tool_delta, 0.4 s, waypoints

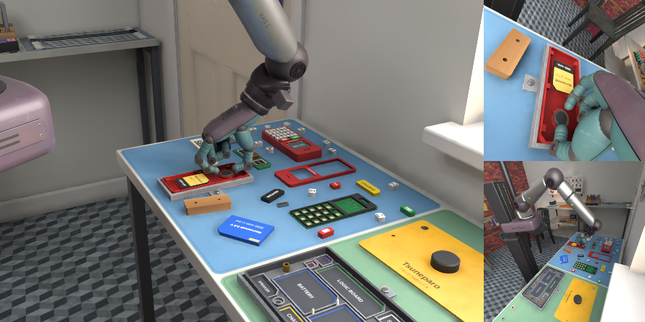R -33 443 913, 0 100 0, -99 0 -15, 13, tips 18 28 106, 18 66 108, 6 45 63, -10 43 56, -22 41 51. Base. Camera 450, 0 41 91, 100 0 0

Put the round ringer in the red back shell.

R501500477500500502501t500499500i500500500m500499507r500498506l500499505 B500500500
